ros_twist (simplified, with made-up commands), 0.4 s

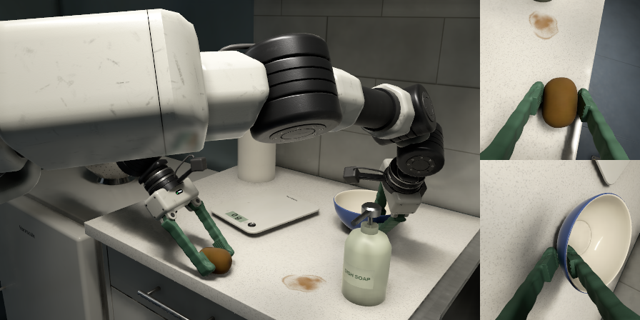R 815 -460 46, 40 39 -83, 60 58 56, 6. L 521 -274 26, 10 -69 -72, -99 -15 0, 48. Camera -37 -805 467, 73 61 -31, 65 -76 0

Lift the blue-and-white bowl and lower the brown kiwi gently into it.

right_twist: {linear: {x: 0.000, y: 0.000, z: 0.002}, angular: {x: 0.00, y: 0.00, z: 0.00}}
right_gripper: {position: 0.000}
left_twist: {linear: {x: 0.000, y: 0.000, z: 0.000}, angular: {x: 0.00, y: 0.00, z: 0.00}}
left_gripper: {position: 0.043}
